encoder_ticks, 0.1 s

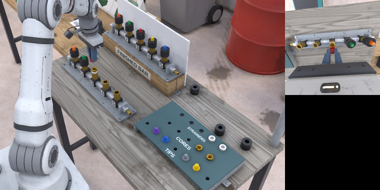R joints -43 28 98 0 55 39, 452 371 166, -1 0 -100, -6 100 0, 13. Torso joints 517. Base. Camera -29 -668 1048, 41 59 -70, 82 -58 -1
1555,2362,3164,2051,2669,2497,13,517,0,0,2048

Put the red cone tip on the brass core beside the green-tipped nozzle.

1555,2369,3172,2051,2654,2497,0,517,0,0,2048
